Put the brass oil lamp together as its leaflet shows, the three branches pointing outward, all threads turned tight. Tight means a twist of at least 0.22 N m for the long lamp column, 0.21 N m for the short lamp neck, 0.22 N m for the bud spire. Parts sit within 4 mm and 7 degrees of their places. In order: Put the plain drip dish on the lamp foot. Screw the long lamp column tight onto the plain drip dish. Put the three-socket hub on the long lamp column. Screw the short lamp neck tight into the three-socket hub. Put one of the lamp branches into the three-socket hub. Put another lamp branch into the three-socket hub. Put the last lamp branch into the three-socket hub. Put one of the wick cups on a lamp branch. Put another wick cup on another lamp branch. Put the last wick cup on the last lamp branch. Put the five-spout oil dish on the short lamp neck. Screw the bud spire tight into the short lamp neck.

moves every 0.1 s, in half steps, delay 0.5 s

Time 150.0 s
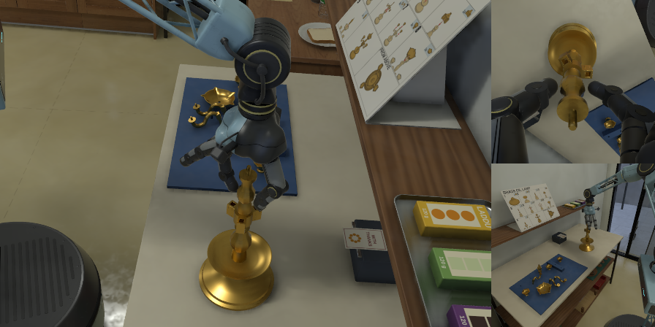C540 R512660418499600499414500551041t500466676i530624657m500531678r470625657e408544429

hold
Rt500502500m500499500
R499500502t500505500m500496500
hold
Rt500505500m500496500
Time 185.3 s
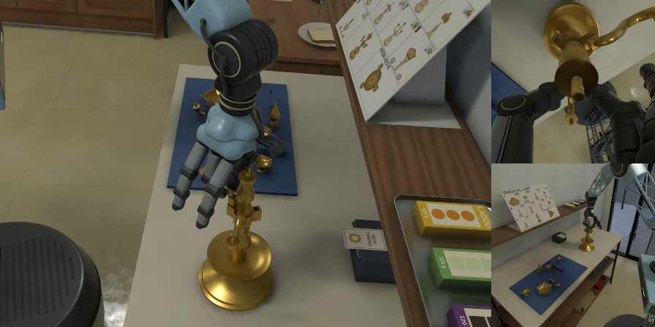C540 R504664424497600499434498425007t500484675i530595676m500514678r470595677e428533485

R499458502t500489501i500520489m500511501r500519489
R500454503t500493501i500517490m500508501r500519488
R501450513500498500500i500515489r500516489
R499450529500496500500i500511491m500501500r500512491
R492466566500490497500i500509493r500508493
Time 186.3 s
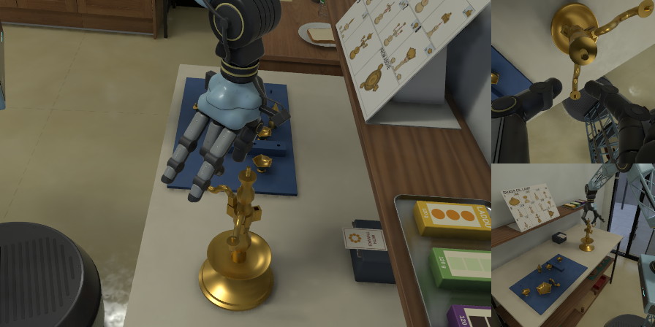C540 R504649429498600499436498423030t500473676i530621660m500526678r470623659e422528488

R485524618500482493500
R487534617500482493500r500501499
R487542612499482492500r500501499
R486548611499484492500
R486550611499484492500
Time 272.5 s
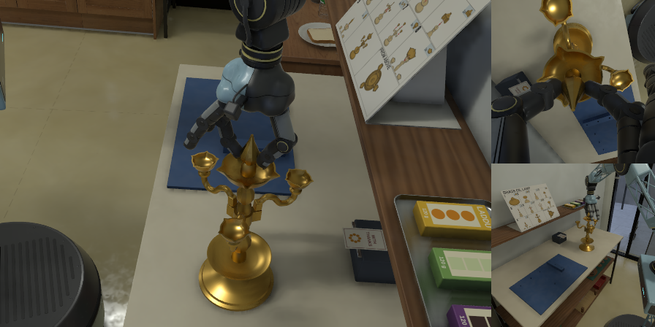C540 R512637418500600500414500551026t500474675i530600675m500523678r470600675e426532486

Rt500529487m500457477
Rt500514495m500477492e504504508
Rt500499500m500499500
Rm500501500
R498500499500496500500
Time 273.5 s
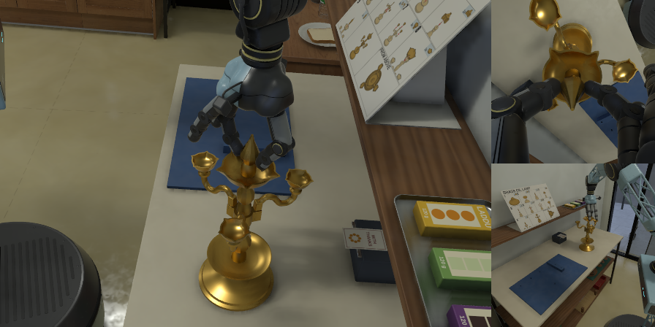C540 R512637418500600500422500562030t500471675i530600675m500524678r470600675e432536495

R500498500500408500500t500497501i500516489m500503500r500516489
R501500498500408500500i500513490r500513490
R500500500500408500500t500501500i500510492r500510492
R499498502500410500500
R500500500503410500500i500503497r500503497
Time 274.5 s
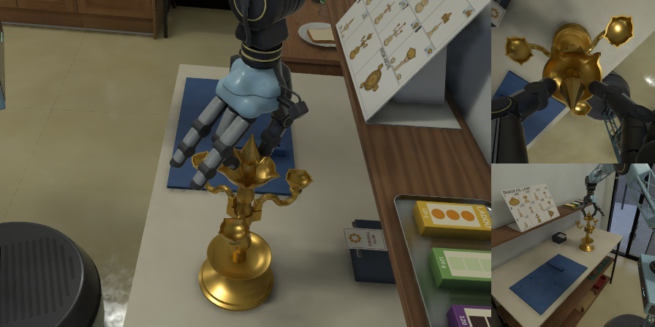C540 R512637418500600499425499434043t500465676i530623658m500532678r470623658e424530484

R498500499502408501500
R499498502502410501500
R500500500503410500500
R500500500501408498500
R500498500500408500500
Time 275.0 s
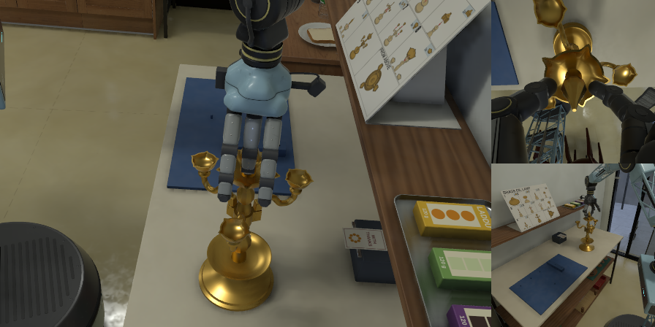C540 R512637418500600499500499400043t500466676i530625657m500532678r470625657e420529477

R500498503500410500500e485500469
R500500500500410500500
R498500499500408500500
R500500500502408501500
R500500500502410501500
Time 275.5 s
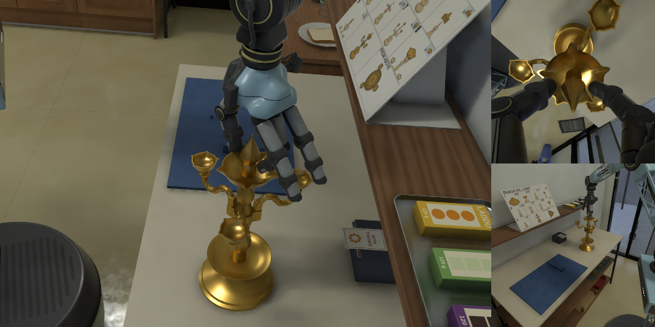C540 R512637418500600500581500442043t500466676i530625657m500532678r470625657e416528468

R498500499500410500500
R499500502500408500500
R500500503500408500500
R500500500502410501500
R498500499502410501500
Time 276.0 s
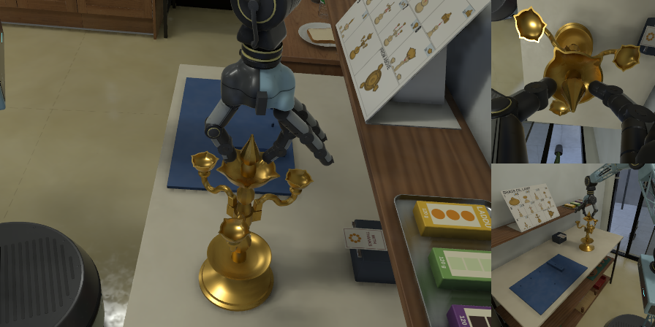C540 R512637418500600500597500523043t500466676i530625657m500532678r470625657e413528461

R500500500500408500500
R500500500500408500500
R500500500500410500500e488508466
R500500500500410500500
R500500500500408500500
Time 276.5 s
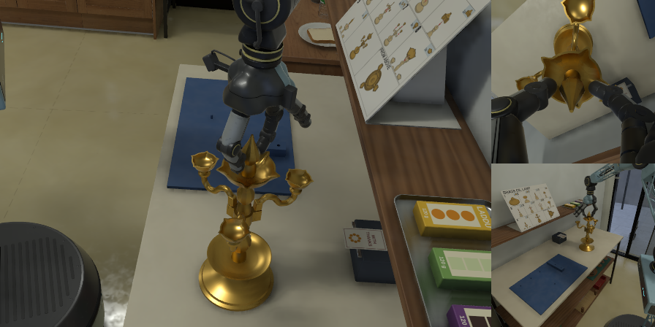C540 R512637418499600500546500589043t500466676i530625657m500532678r470625657e410529454

R500500503502408501500
R500500500502410501500
R500500497500412500500
R500500500500418500500
R500500503500432500500e489514465
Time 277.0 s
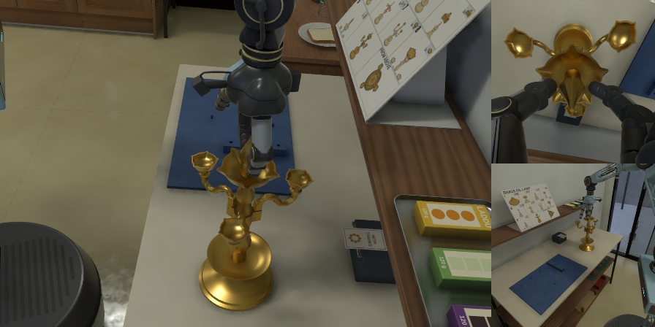C540 R512637417500600499471501596043t500466676i530625657m500532678r470625657e407531448

R500500500502462501500
R498500499503488500500
hold
hold
hold
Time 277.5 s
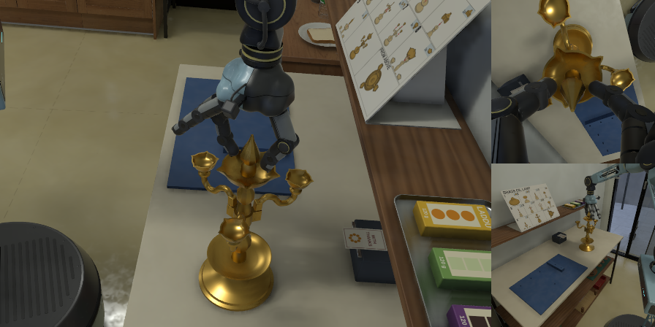C540 R512637417500600499410500543043t500466676i530625657m500532678r470625657e404533440

hold
R500500500
hold
hold
Rt500504500m500496500
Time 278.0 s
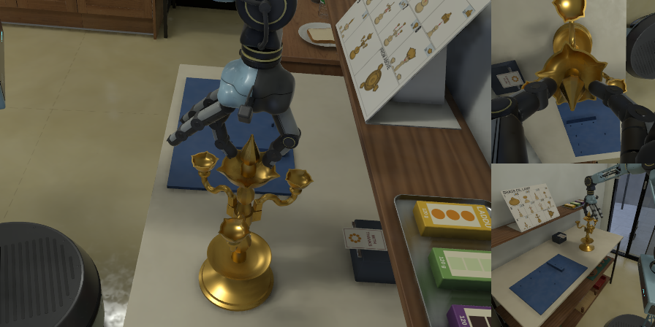C540 R512637418500600500404500527043t500466676i530625657m500532678r470625657e403535436

R499500502t500505500m500495500
Rt500505500m500495500
Rt500505500m500495500
R502500501t500505500m500495500
Rt500501500m500495500
Rt500501500m500499500
Rt500512496i500497503m500482493r500497503
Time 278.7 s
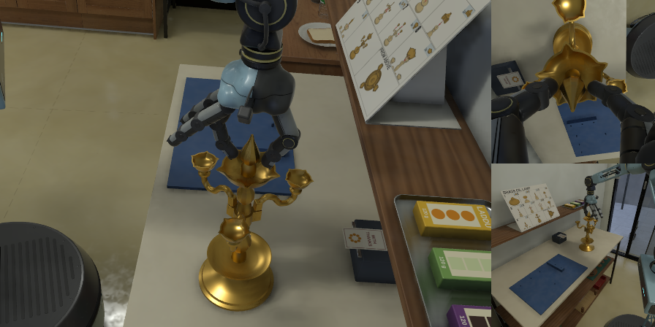C540 R512638418500600500404500527036t500469676i530625657m500528678r470625657e403535436

Rt500524491i500493506m500465484r500493506
Rt500532485i500493506m500454474r500493506
Rt500530486i500492506m500455475r500492506
Rt500531486i500492506m500455475r500492506
Ri500492506r500492506
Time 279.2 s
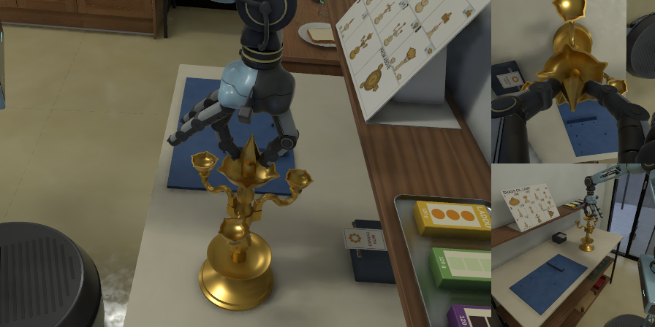C540 R512638418500600500404500527030t500472676i530625657m500525678r470625657e403535436

Ri500492505r500492505
Ri500492505r500492505
Ri500492505r500492505
Ri500492505r500492505
Ri500492505r500492504
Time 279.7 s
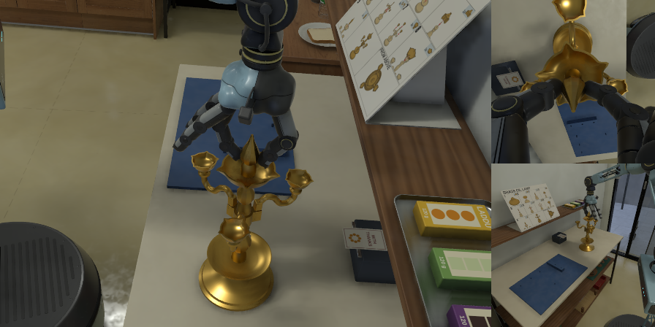C540 R512638418500600500404500527025t500475675i530613666m500523677r470613666e403535436

R498498499498516499500
R500498500498542499500
R500498500500566500500t500530487i500499500r500496502
R500498500500582500500
R500498500498590499500
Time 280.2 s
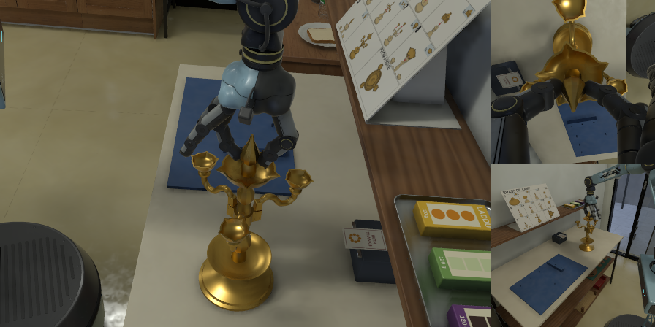C540 R512638418500600500404500527025t500475675i530601674m500523677r470601674e403535436

R499498502498592499500i500498500
R500498500500594500500
R500498500499592502500i500497501
R500498500497592500500
R500498500498592499500e507494525
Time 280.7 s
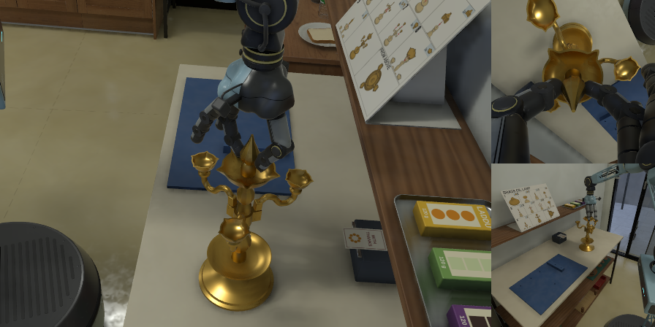C540 R513638418500600500437500578025t500475675i530598675m500523677r470595676e406533443

R500498500500592500500
R500498500500592500500
R500498500497592500500
R500498500497592500500
R500498500500592500500
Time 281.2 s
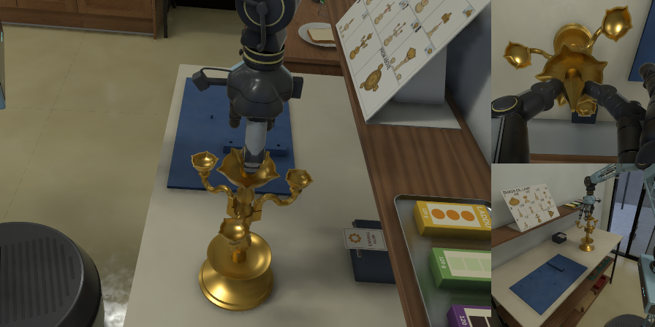C540 R513638417500600500510500599025t500474675i530595676m500523677r470594677e409531449

R500498500500592500500
R500498500500592500500
R500498500497592500500
R500498500499592502500
R500498500500592500500
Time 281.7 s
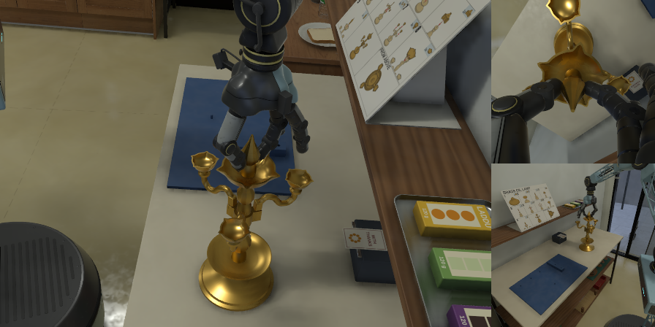C540 R513638417500600500587500550025t500474675i530594676m500523677r470594677e412529458

R500498500500592500500
R500498500499592502500e509498521
R500498500499592502500
R500498500498592499500
R500498500498592499500
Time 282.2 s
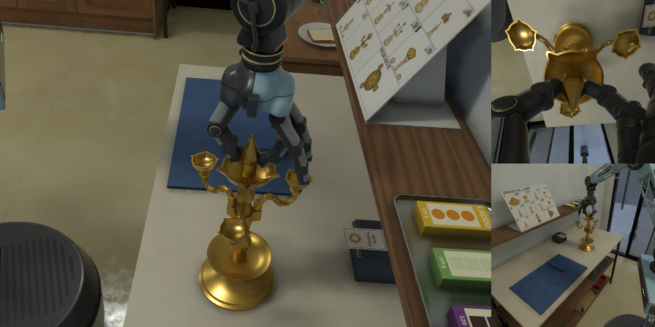C540 R512638417500600500597500475025t500474675i530594676m500523677r470594677e414529464

R500498500500592500500
R500498500500592500500
R500498500500592500500
R500498500500592500500
R500498500500592500500
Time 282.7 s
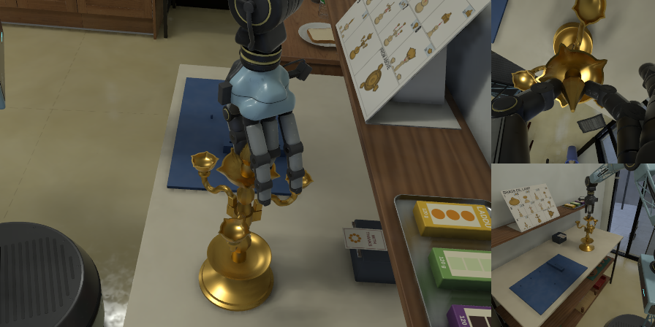C540 R512638417501600500544499410025t500474675i530594676m500523677r470594677e417528470

R500498500499592502500
R498498499499592502500
R498498499500592500500
R498498499498592499500
R498498499498592499500e513508522
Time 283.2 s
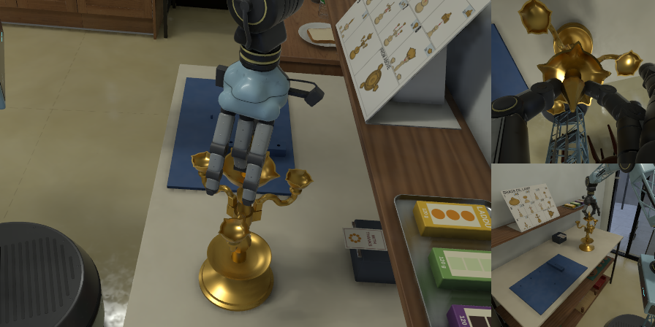C540 R512638418501600500461500408025t500474675i530594676m500523677r470594677e421529478

R498498499500592500500
R498498499500592500500
R498498499499592502500
R498498499499584502500
R498498499500572500500e522516528
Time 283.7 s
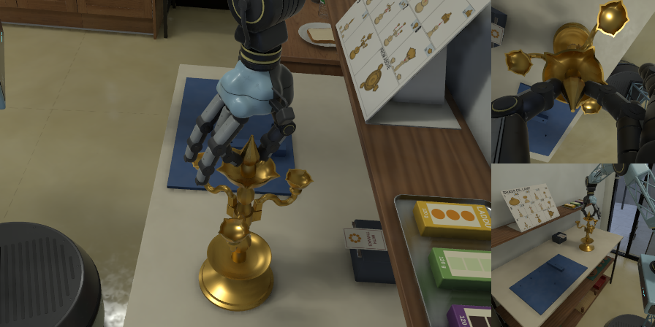C540 R512638418500600499405500470025t500474675i530594676m500523677r470594677e425531486

R498498499500554500500e526522536
R498498499500528500500
hold
hold
R498498499499500502500
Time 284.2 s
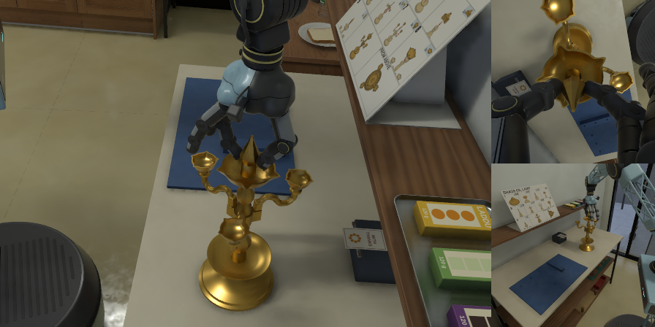C540 R513638418500600500413500549025t500474675i530594676m500523677r470594677e430535492

Rt500522492m500467485
Rt500507498m500489497
Rt500499500m500500501
Rm500501500
R498498499500494500500t500499499
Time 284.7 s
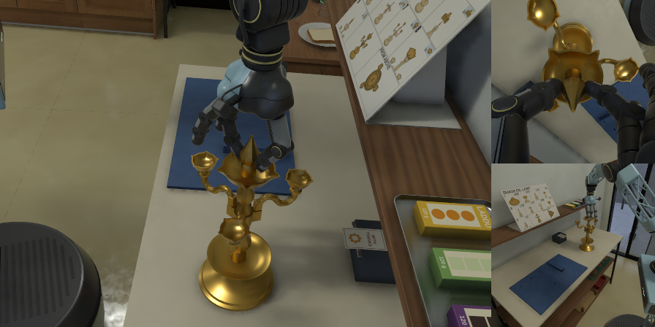C540 R513638418500600500424500565025t500474675i530594676m500523677r470594677e434538497

R497500500500470500500m500500499
R497500500500442500500t500497499m500502499
R498500499500422500500t500494500i500511494m500507499r500511494
R500498500501412498500t500493500i500517491m500507500r500517491
R499500502501408498500t500495501i500517491r500517490
R497500500500408500500t500498501i500516490r500516489
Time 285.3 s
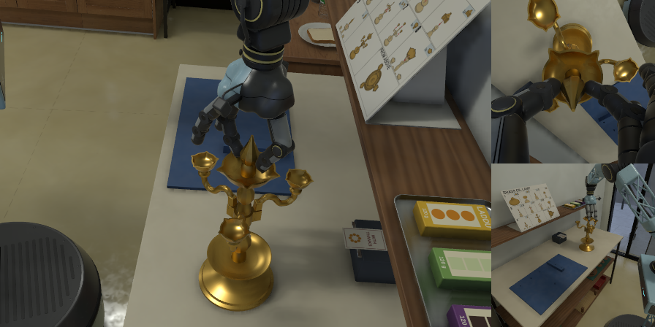C540 R512638418499600500421500561031t500472675i530594676m500526678r470594677e433537496

R500498500500408500500i500514490r500514489
R501500498500408500500t500501500i500511491r500512491
R498498499500408500500i500507494
R500498500502408501500
R500500500502408501500i500505496
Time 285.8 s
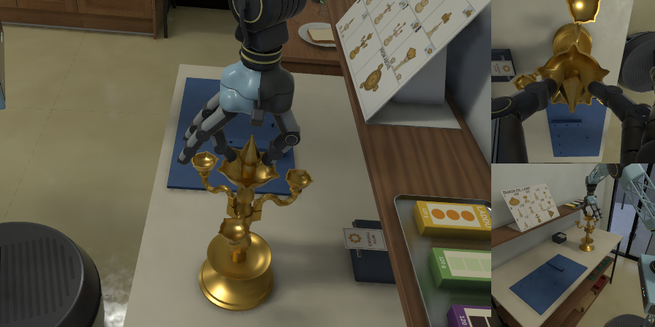C540 R512638418500600499401500490043t500465675i530611668m500532678r470610668e428533489

R501502498501408498500
R498500499501408498500i500503497
R500496500500410500500
R500498500500410500500r500500499
R500500500502408501500
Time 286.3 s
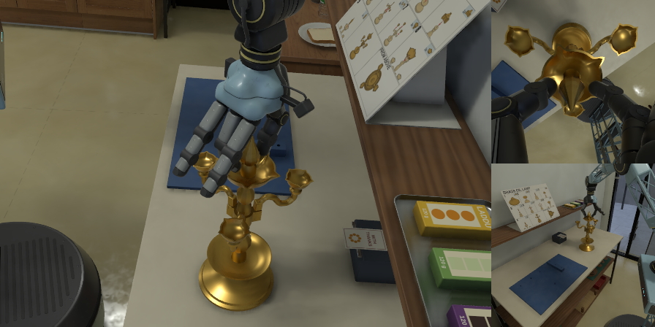C540 R512638417500600499443499418043t500465676i530621660m500532678r470624657e424530482

R500500500502408501500r500501499
R503500500500408500500r500505496
R502500501500408500500r500505496
R500500500500408500500r500503497
R500500500502410501500
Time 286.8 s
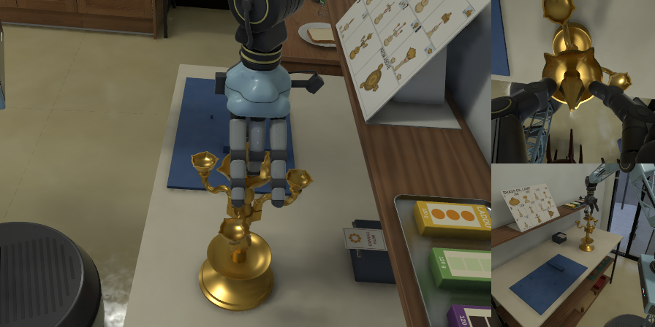C540 R512638417500600500525499403043t500466676i530625657m500532678r470623659e420529475

R502500501502410501500
R500500500500408500500r500503497
R500500500500408500500
R500498500502408501500
R502500501502408501500
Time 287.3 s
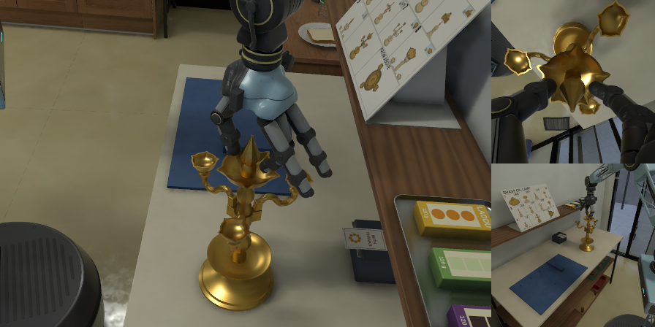C540 R512638417500600499586500449043t500466676i530625657m500532678r470625657e417528470

R499500502500408500500r500503497
R499500502500408500500
R499500502502410501500
R502500501502410501500
R500500500500408500500
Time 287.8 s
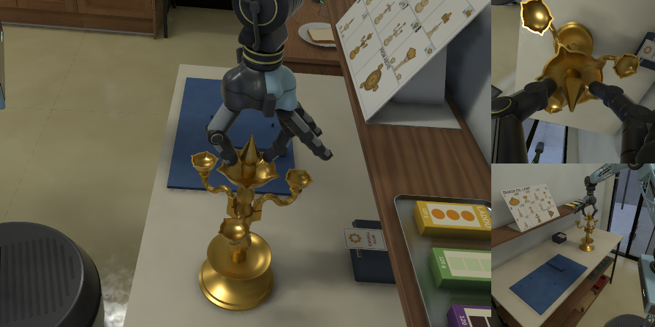C540 R513638417500600500595500532043t500466676i530625657m500532678r470623659e414529463

R499500502500408500500
R499500502502408501500
R499500502502408501500e483508465
R500500500501408498500
R497498500501410498500
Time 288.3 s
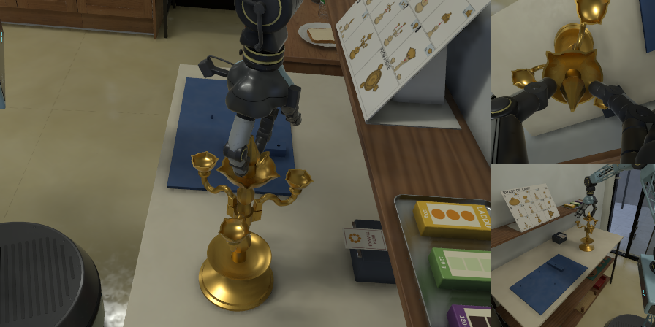C540 R513638417499600500538500593043t500466676i530625657m500532678r470622659e411529456

R499500502500410500500
R500500500500410500500
R500500500502420501500
R498498499500436500500e490512470
R500500500500464500500
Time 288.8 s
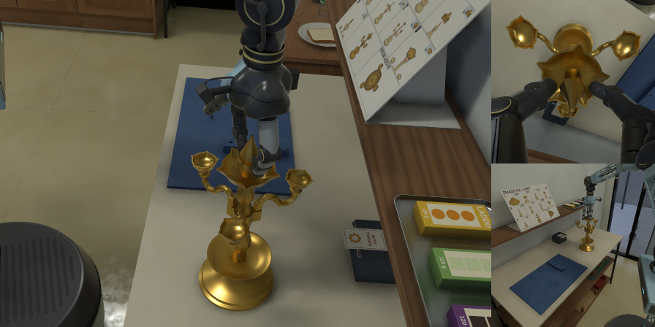C540 R512638418500600499446500584043t500466676i530625657m500532678r470622659e407531446

hold
hold
hold
R499498502500500500500t500502500m500499500r500502498
R500500503t500505500m500496500e495504489
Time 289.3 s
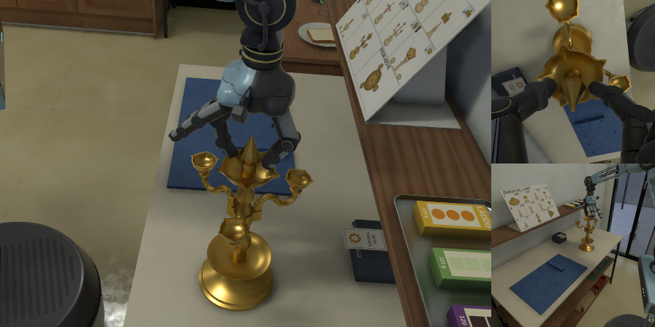C540 R512638418500600499405500532043t500466676i530625657m500532678r470622659e404534440

Re493508482
Rt500505500m500496500r500503497
Rt500505500m500496500
Rt500505500m500496500
Rt500505500m500496500
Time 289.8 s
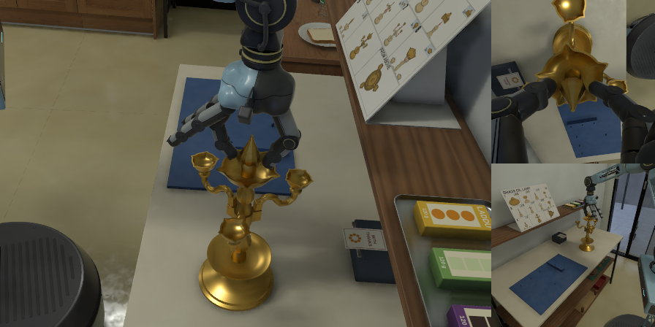C540 R512638418500600499404500527043t500466676i530625657m500532678r470622659e404534439

R500500500500502500500t500499500m500496501
R499500502t500506498i500499501m500492498e498502493
R497500500500504500500t500518494i500493506m500474490r500500499
R500500500500528500500t500529487m500460479r500497503
R500500500500556500500t500532485i500493506m500457476r500494505
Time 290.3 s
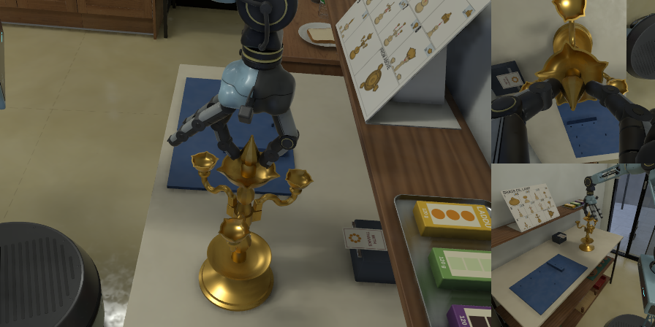C540 R512638418500600499404500527031t500472676i530625657m500526678r470621661e404535437

R500498500500576500500t500532485i500492506m500456475r500494505
R499498502500586500500i500492506m500456476r500493505
R499498502498592499500i500492506r500494504
R499498502498592499500i500492505r500496503
R497498500500592500500i500492505r500495503
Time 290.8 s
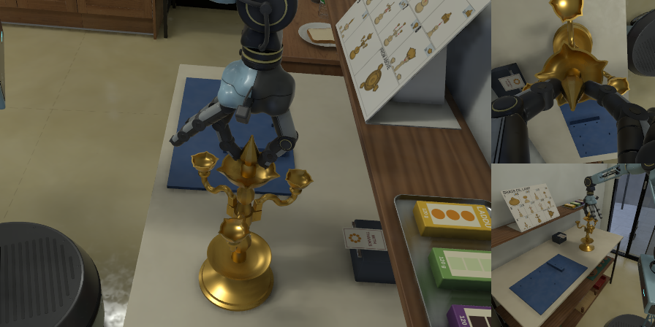C540 R512638418500600499409500541025t500475675i530619661m500523677r470617664e404535438

R497498500500592500500i500493504
R499498502500592500500i500493504r500498501
R498498503500592500500i500494503r500497501
R498498503499592502500i500495503r500496502
R498498503499592502500
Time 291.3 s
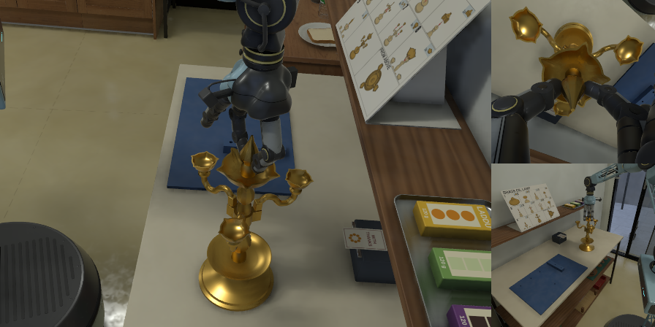C540 R513638418500600500459500591024t500475675i530610669m500522677r470609669e407532445

R498498503498592499500i500497501r500495503e507494525
R498498503498592499500
R498498503500592500500
R499498504500592500500t500531486i500498501
R499498504500592500500
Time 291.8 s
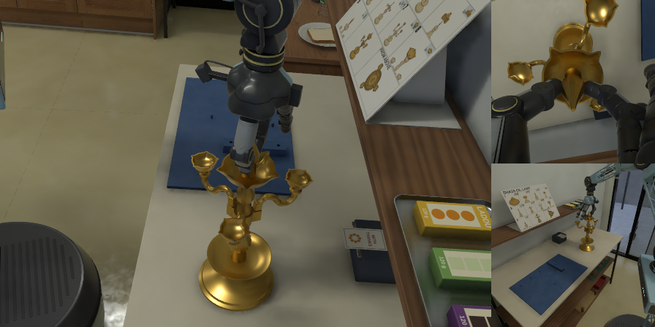C540 R513638417500600500542500591024t500475675i530600674m500523677r470603672e410530452

R499498504499592502500
R499498504499592502500
R501498506500592500500
R501498506498592499500
R502498504500592500500
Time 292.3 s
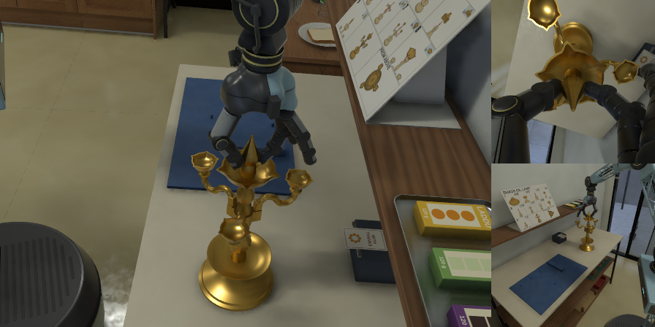C540 R513638417500600500596500528024t500475675i530596676m500523677r470599675e412529459

R502498504500592500500
R502498504500592500500
R502498504498592499500e511500523
R503498502500592500500
R503498502500592500500
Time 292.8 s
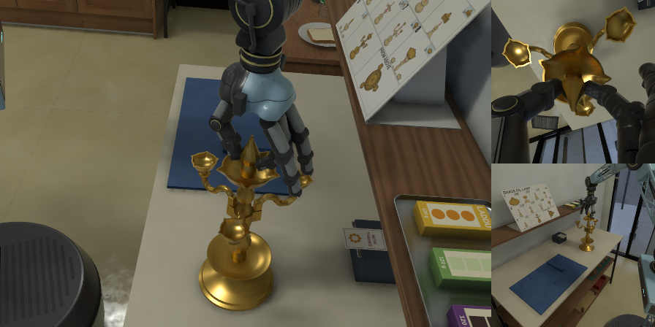C540 R512638417500600500584500446024t500475675i530595677m500523677r470598675e416528467

R503498502500592500500
R502498501498592499500
R502498501498592499500
R502498501500594500500
R503498500500594500500
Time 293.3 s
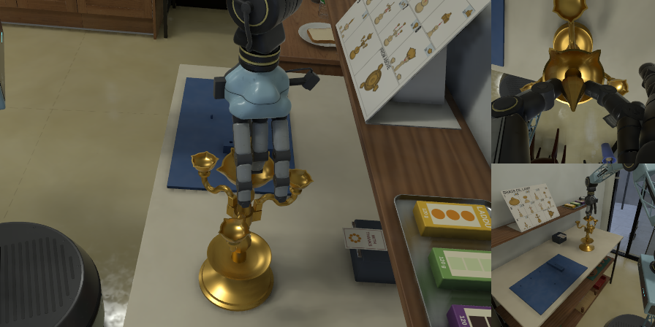C540 R512638417500600500506500400024t500475675i530595677m500523677r470598675e419529475

R501498498500592500500
R501498498500592500500
R501498498500592500500
R500498500499590502500
R498498499497586500500e513508522
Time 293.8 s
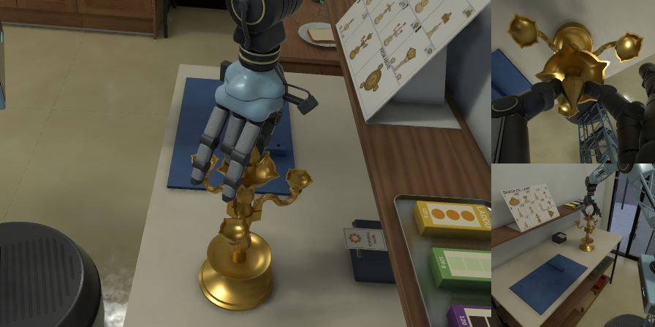C540 R512639418501600500428500430024t500475675i530595677m500523677r470598675e424530483

R498498499498576499500e514510525
R498498499500564500500
R498498499500552500500
R497496498500540500500
R496498499500530500500
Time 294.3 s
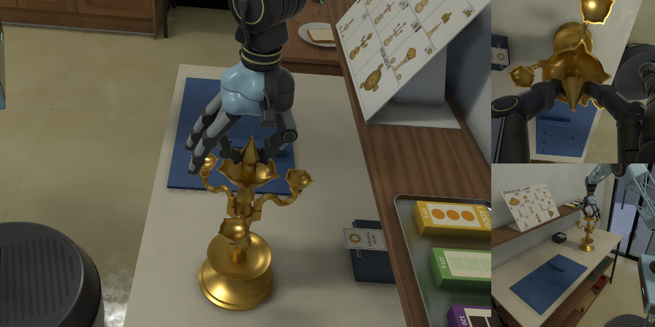C540 R512639418500600500400500499024t500475675i530595677m500523677r470598675e428533489

R497498500500522500500e511508518
R499496502500516500500
R499496502500514500500
R499496502500512500500e505506511
hold
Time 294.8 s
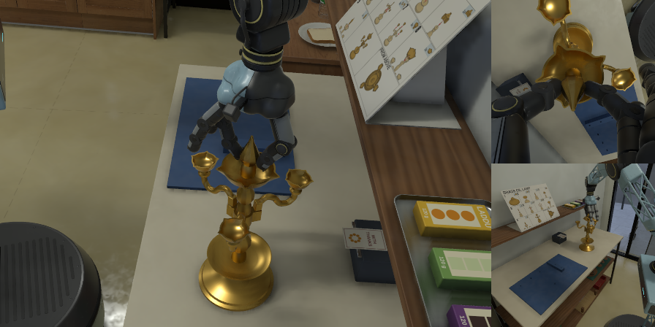C540 R513639418500600499414500551024t500475675i530595677m500522677r470598675e431535494

hold
hold
Rt500527489m500462481
Rt500512496m500483494
Rt500499500m500499500
